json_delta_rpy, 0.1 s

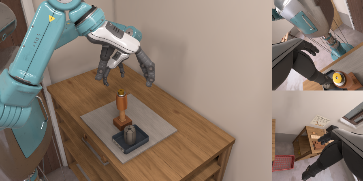R 532 -196 674, 0 0 -100, 100 0 0, 96, tips 15 -12 123, 21 106 124, 4 106 125. L 393 317 328, 0 1 -100, 66 75 0, 82, tips 15 2 125, 24 -96 126, 6 -95 126. Base. Camera 626 -704 1005, -10 81 -58, 99 12 -1

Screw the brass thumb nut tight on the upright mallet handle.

{"left": {"position": {"x": -5.8, "y": -6.6, "z": 10.4}, "grip": 0.93}}
